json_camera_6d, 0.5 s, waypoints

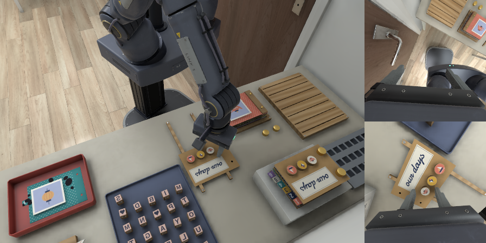R 88 83 728, -1 59 81, -87 -40 29, 49. L 299 -526 774, -1 59 81, -70 57 -42, 110. Base. Camera 668, 1 -59 -81
{"right": {"position": [0.088, 0.083, 0.728], "rotation": [-0.496, 0.698, -0.517, -0.869, -0.404, 0.287], "gripper": 0.049}, "left": {"position": [0.299, -0.526, 0.774], "rotation": [0.713, 0.570, -0.409, -0.701, 0.572, -0.425], "gripper": 0.110}, "base": [0.000, 0.000, 0.000]}

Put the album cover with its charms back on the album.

{"right": {"position": [0.087, 0.088, 0.734], "rotation": [-0.495, 0.698, -0.517, -0.869, -0.403, 0.288], "gripper": 0.018}, "left": {"position": [0.299, -0.526, 0.774], "rotation": [0.713, 0.569, -0.410, -0.701, 0.573, -0.425], "gripper": 0.110}, "base": [0.000, 0.000, 0.000]}
